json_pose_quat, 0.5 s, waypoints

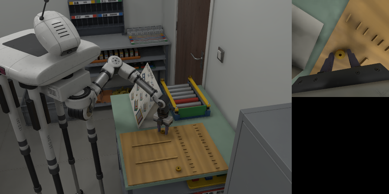R 493 403 25, 0 0 -100, 100 0 0, 42. Base. Camera 1199 -785 1169, -48 69 -54, 83 56 -2
{"arm": {"position": [0.493, 0.403, 0.025], "rotation": [0.000, 0.705, 0.709, 0.002], "gripper": 0.042}, "base": [0.000, 0.000, 0.000]}

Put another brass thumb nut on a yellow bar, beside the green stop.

{"arm": {"position": [0.492, 0.404, 0.032], "rotation": [0.000, 0.702, 0.712, 0.002], "gripper": 0.019}}
